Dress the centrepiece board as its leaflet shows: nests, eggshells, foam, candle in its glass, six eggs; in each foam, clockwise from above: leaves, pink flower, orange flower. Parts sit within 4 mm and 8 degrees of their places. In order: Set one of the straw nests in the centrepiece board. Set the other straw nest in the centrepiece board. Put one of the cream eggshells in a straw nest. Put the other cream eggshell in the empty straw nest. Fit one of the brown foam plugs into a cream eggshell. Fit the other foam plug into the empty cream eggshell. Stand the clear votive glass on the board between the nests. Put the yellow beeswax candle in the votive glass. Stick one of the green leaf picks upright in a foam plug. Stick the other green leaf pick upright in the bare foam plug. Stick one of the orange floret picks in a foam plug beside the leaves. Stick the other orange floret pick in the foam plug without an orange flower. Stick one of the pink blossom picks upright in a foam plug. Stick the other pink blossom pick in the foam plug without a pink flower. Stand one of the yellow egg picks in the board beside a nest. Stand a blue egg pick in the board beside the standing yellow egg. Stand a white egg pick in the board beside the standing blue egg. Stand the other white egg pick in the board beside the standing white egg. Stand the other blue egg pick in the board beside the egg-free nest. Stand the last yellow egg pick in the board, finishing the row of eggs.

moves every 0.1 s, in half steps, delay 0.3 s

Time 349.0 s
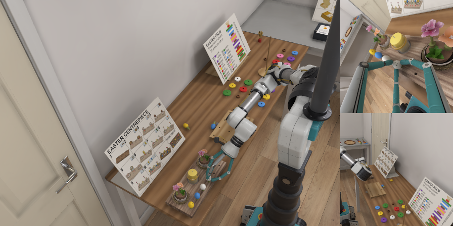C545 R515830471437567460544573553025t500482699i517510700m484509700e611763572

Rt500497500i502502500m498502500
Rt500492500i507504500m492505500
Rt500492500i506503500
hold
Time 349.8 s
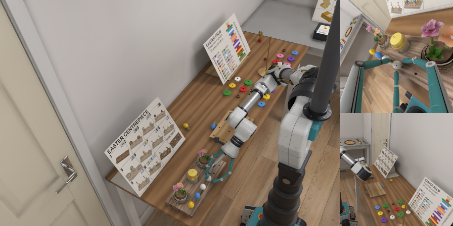C545 R515830471437567460544573553045t500471699i524514699m475514700e611763572

R539466513
R530468509
R515478503
hold
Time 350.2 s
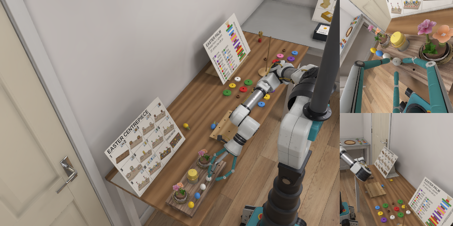C545 R521825473437567460544573553045t500471699i524514699m475515700e616761574

hold
hold
hold
hold
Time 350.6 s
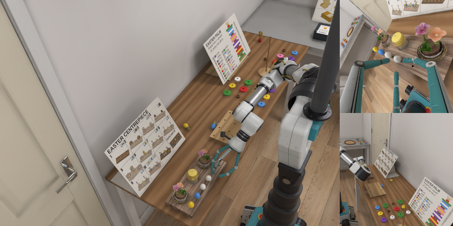C545 R522824474437567460544573553045t500471699i524514699m475515700e618759575

hold
hold
R502500498
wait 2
R500482500t500501500i499499500m502498499
R499464508502498498500t500506499i493496499m508495498
R498444533507496493500t500502500i499499500m502499500e487432533
R495438562516492485500t500503500i497498500m503499500e483404542
R494444590524488475500t500499501i502501501m498502501
R492456605529482468500
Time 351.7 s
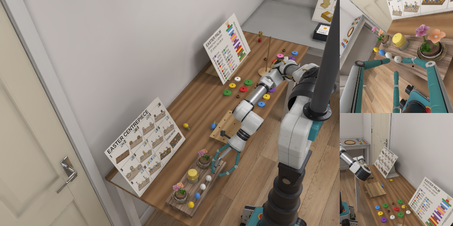C545 R522819476439568460544571555035t500475699i520512699m480511699e617755577

R490470614530480462500t500499500m498501500
R487476612531476458500
R488484608533474456500
R488488606532472454500
